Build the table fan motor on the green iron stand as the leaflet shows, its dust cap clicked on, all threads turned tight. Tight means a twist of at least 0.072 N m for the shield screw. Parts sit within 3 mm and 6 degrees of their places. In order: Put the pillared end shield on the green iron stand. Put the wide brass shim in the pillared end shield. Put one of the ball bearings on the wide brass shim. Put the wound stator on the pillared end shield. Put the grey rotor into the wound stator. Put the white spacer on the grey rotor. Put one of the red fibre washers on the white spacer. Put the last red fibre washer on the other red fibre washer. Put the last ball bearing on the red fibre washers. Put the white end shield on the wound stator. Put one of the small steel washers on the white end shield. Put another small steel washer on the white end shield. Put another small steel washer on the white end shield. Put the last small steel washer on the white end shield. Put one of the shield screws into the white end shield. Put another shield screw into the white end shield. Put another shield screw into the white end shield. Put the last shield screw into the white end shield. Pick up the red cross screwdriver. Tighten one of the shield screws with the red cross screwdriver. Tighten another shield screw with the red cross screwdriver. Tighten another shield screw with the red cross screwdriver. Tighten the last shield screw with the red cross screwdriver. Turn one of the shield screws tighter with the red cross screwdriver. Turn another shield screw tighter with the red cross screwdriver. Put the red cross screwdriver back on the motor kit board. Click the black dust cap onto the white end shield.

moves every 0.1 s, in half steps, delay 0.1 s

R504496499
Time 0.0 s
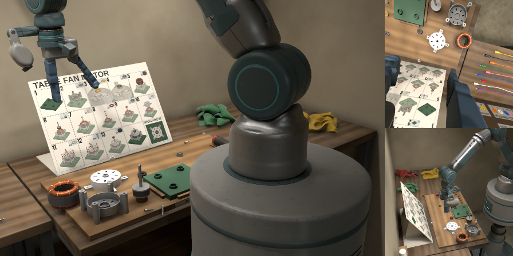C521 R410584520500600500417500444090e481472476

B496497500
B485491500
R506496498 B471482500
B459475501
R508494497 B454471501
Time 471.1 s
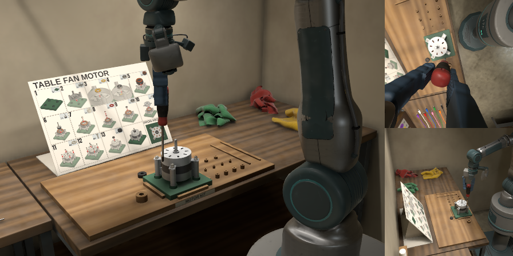C521 R479582501498600499519499402031e551502439

R532498506502372499500
R527496510502372499500
R520496514502374499500
R514498514502374499500
R505500515504374499500
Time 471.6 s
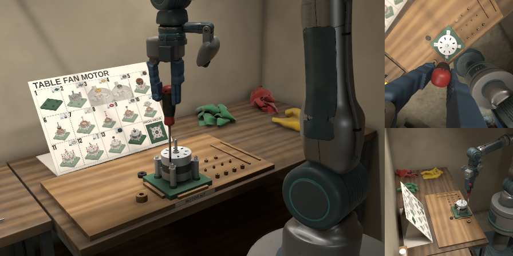C521 R486582503499600498596500473031e553502438

R499500515504382499500
R497500510502422499500
hold
hold
R503496497501500502500
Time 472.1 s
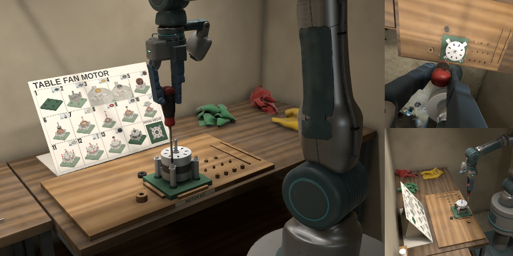C521 R486583506501600499587499549031e552502440

hold
hold
hold
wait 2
R502500499499498498500
R502504499
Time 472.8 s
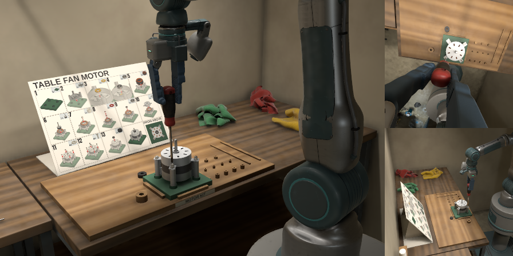C521 R486583505501600499587500549031e552502439

R499508498
R501510497500508500500
R504508492500550500500
R506508487500594500500
R504508482500620500500
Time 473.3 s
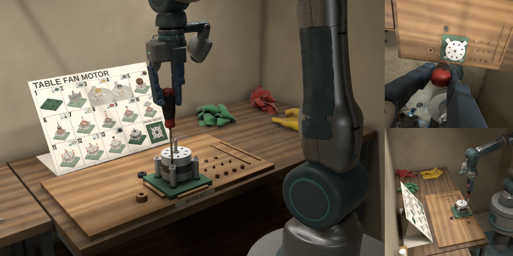C521 R486584505501600499592499539031e551502440

R501508480500626500500
R498508482500628500500
R494506483498628501500
R490506484498628501500
R486506486498628501500
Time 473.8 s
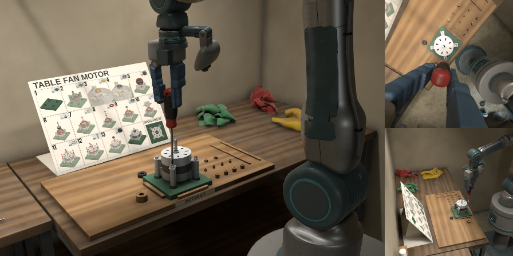C521 R486584501500600499578499438031e554502437

R484506491499626503500
R483506495499626503500
R483506500499628503500
R484506502501628502500
R485506505501626504500
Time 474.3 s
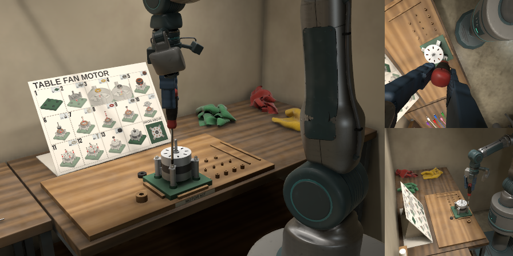C521 R482584500500600499480499402031e552502438

R488506508501626504500
R491506512501628504500
R495506515501628504500
R499506515501628504500
R502506516501626502500
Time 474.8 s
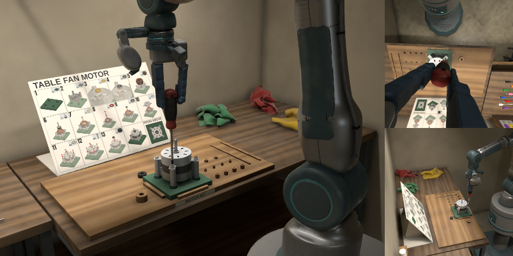C521 R479584502500600501404500474031e550502440

R504506516503626501500
R507506514503628501500
R512506510503628501500
R514506510503628501500
R517506507503628501500
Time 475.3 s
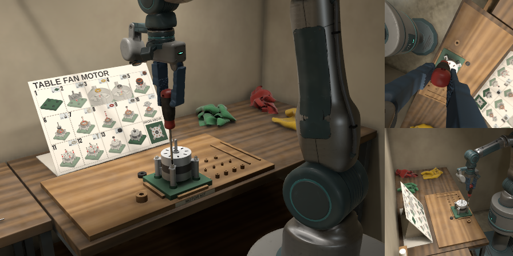C521 R480584506501600501441500581031e548503442

R518506504502628499500
R519506500502626499500
R518506496502618499500
R511506496502578499500
R506506498502534499500
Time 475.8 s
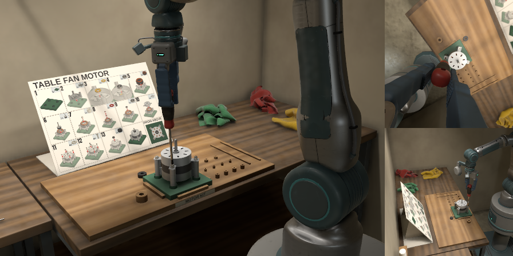C521 R484584507501600500534500594031e550502441

hold
hold
hold
R504498499
R502490499502492499500
R497488499502452499500
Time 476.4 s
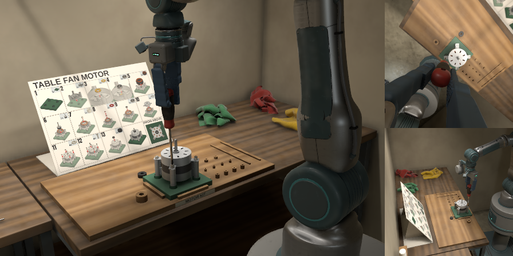C521 R484584507501600500547500588031e550502441

R491488499500406500500
R487494498500380500500
R484496497500376500500
R487498492500374500500
R490498489500374500500
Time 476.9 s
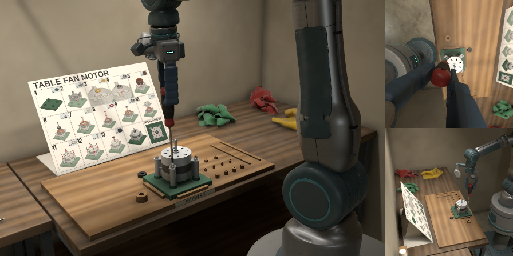C521 R481583506501600502453499589031e549502441

R493498486500374500500
R495496485498376501500
R496496484498376501500
R500498483498374501500
R505498483500374500500
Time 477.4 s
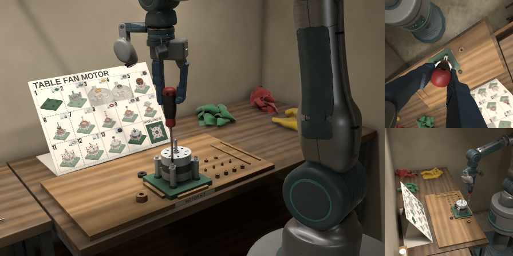C521 R479583503499600501400499499031e550502440

R507498485500374500500
R510496486500374500500
R512496487500374500500
R516498490500374500500
R517498494499374498500
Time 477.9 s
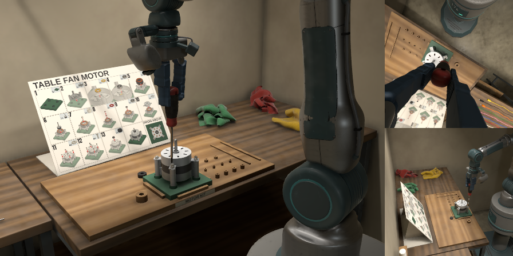C521 R481582500498600500446499416031e552502438

R518498498499374498500
R518496502500374500500
R517498505500374500500
R515496507502374499500
R512498510502374499500
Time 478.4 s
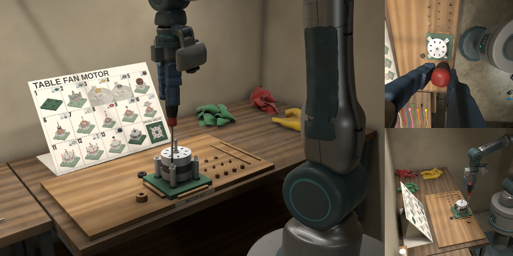C521 R485583500499600498550498414031e554502437

R510496511502374499500
R507498513500374500500
R503498514500374500500
R499498515500374500500
R497498514502382499500
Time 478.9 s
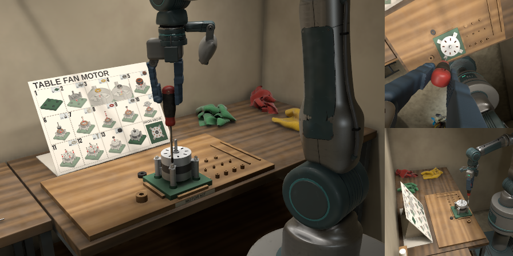C521 R486583504501600498600499506031e552502439

R498498507503422501500
hold
R502496499
R502496499500500500500
hold
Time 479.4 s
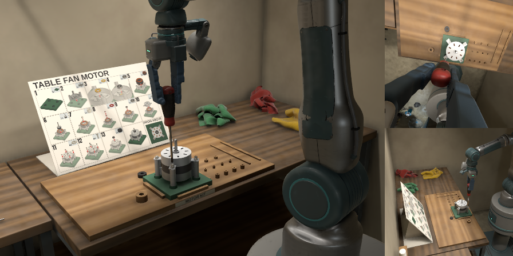C521 R486582505501600500587499549031e552502439

hold
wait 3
R504502499498500501500
R504506499
R504510499
R503512497500506500500
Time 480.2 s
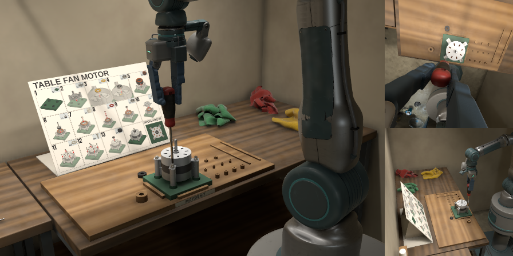C521 R486583505502600499587499549031e551502440

R506508492500548500500
R505506485500594500500
R504506482499622498500
R501506480497626499500
R498506482498626501500
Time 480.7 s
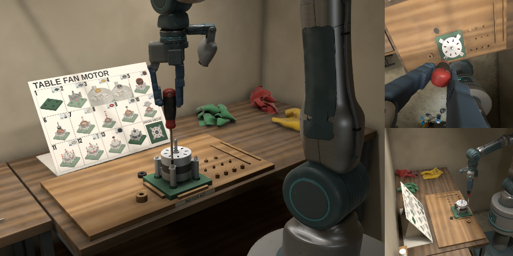C521 R487584503500600499600500499031e553502438

R493506481498626501500
R488506483498628501500
R486506486496628501500
R484506491496628501500
R483506495497626503500
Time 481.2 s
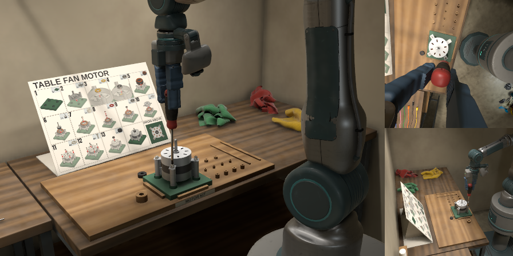C521 R485584500499600499544500410031e554502437

R484506497499626503500
R485506501499626503500
R485506505499628503500
R488504508499628503500
R491504510499628503500
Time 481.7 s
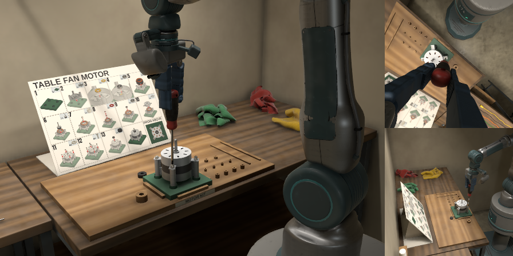C521 R481584500499600500440500420031e552502439

R494504513499626503500
R497504514499626503500
R501504515501628502500
R505504513501628502500
R508504512501628502500
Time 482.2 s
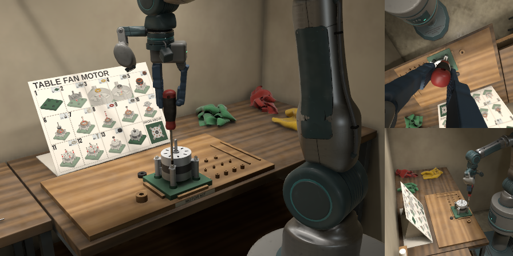C521 R479584504500600501404500528031e549502441

R510504511501628502500
R514504510500628500500
R515504507500626500500
R518504502500626500500
R518504498502628499500
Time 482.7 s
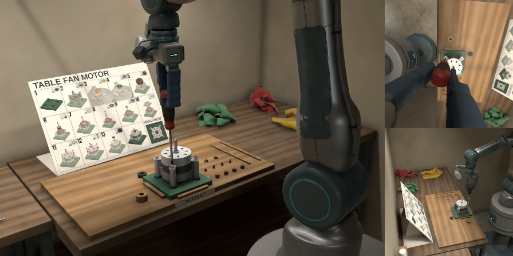C521 R482584507501600500471500596031e549503442

R517504494502620499500
R511504496499578498500
R506504498499532498500
hold
R503504497500502500500
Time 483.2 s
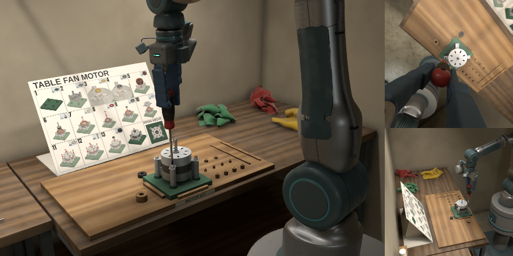C521 R484584507501600500547500588031e550502441

hold
hold
R502498499
R499490498499492498500
R496488499499450498500
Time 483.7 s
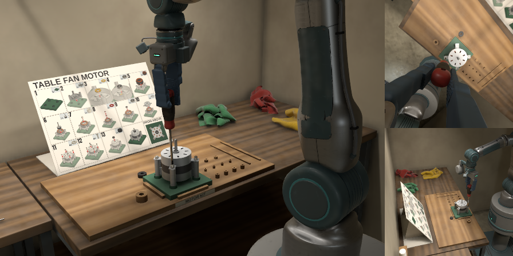C521 R485584507501600500547500588031e550502441

R489490500502406499500
R485494499500380500500
R483496495501376502500
R486496490501374502500
R489498487501374502500
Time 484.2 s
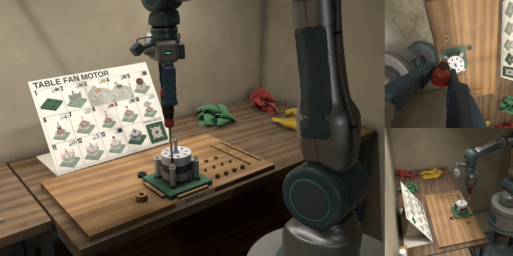C521 R481583507501600501474500597031e549503442

R493496486500374500500
R495498485500376500500
R498498482500374500500
R500498481500374500500
R504496482500374500500
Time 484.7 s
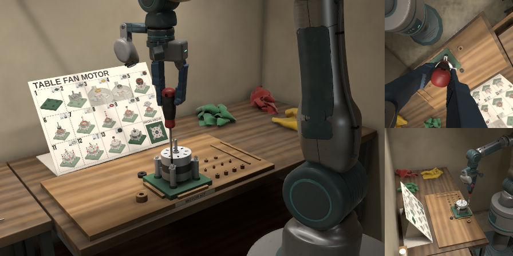C521 R479583503499600502402499521031e550502440

R509496484498374501500
R514496485500374500500
R515498488500374500500
R516498492500374500500
R518498496500374500500
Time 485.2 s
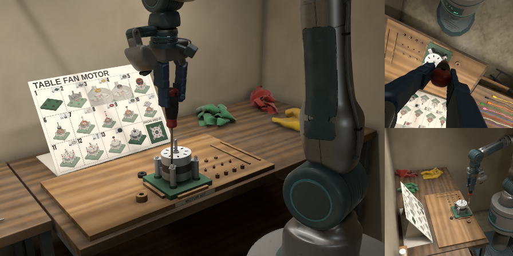C521 R481583499498600500446498416031e553502437

R518498498502374499500
R519498500502374499500
R518498504502374499500
R516498509502374499500
R513498512502374499500
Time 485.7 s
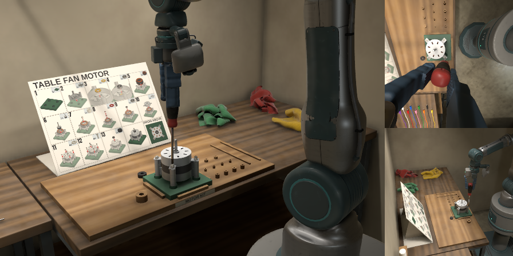C521 R485583500499600498551499414031e554502437

R509498514502374499500
R505498515502374499500
R504496516502374499500
R500496517502374499500
R497496514500382500500
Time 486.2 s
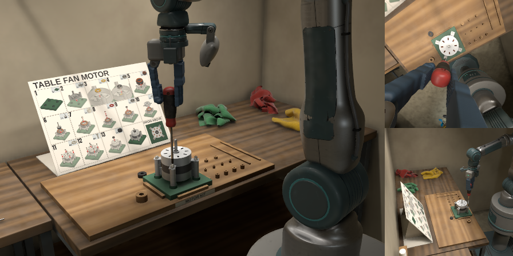C521 R487583503501600498600499495031e553502438

R496498508500424500500
R501498502501468502500
hold
hold
hold
